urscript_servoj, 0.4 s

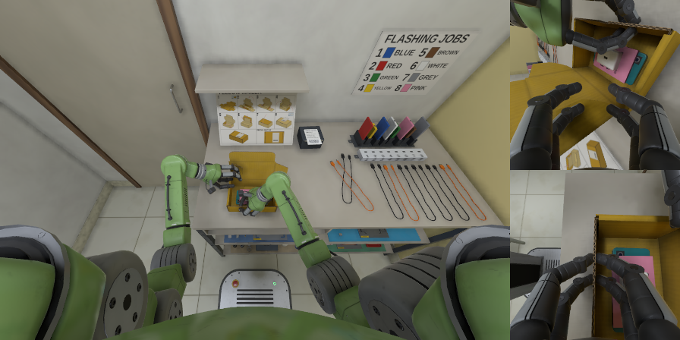R joints -20 -33 71 53 58 -97 45, 406 46 46, 0 50 -87, 100 3 2, 0, tips 19 -6 145, 18 6 146, -18 5 145, -18 -7 146. L joints 11 -11 40 74 90 -119 -38, 508 89 125, 19 -74 -65, -15 63 -76, 37, tips 18 26 146, 18 -27 147, -18 -24 146, -18 27 147. Torso joints 803. Base. Head 0 56. Camera 104 0 797, 56 0 -83, 0 -100 0
servoj([-0.3483, -0.5768, 1.2406, 0.9185, 1.0089, -1.6914, 0.7886]) # right
rq_move(255) # right
set_thumb([0.019, -0.006, 0.145]) # right
set_index([0.018, 0.006, 0.146]) # right
set_middle([-0.018, 0.005, 0.145]) # right
set_ring([-0.018, -0.007, 0.146]) # right
servoj([0.1986, -0.1911, 0.7045, 1.2840, 1.5733, -2.0716, -0.6705]) # left
rq_move(180) # left
set_thumb([0.018, 0.026, 0.146]) # left
set_index([0.018, -0.027, 0.147]) # left
set_middle([-0.018, -0.024, 0.146]) # left
set_ring([-0.018, 0.027, 0.147]) # left
set_torso([0.803])
set_base([0.000, 0.000, 0.0000])
set_head([0.0004, 0.9777])

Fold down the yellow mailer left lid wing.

servoj([-0.3498, -0.5788, 1.2409, 0.9214, 1.0107, -1.6928, 0.7808]) # right
rq_move(254) # right
set_thumb([0.018, 0.023, 0.125]) # right
set_index([0.018, -0.036, 0.113]) # right
set_middle([-0.018, -0.036, 0.112]) # right
set_ring([-0.018, 0.037, 0.111]) # right
servoj([0.1935, -0.1590, 0.6954, 1.2587, 1.5611, -2.0556, -0.6724]) # left
rq_move(182) # left
set_index([0.018, -0.026, 0.147]) # left
set_middle([-0.018, -0.030, 0.148]) # left
set_ring([-0.018, 0.026, 0.147]) # left
set_base([0.000, 0.000, -0.0002])
